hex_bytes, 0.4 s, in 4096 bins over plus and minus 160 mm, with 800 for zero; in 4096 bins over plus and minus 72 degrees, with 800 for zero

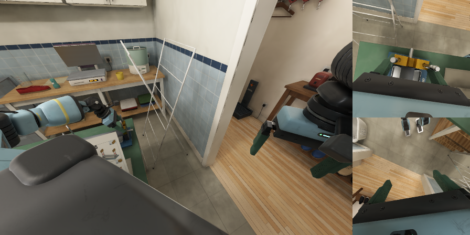R 247 248 145, 0 100 0, -89 0 45, 110. L -330 510 527, 45 88 18, 35 1 -94, 82. Base. Head 27 40. Camera 1441, 0 64 77, 100 0 0

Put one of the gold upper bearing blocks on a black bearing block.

8008008008008008000007DE7FA8497F8802803257800800800800800
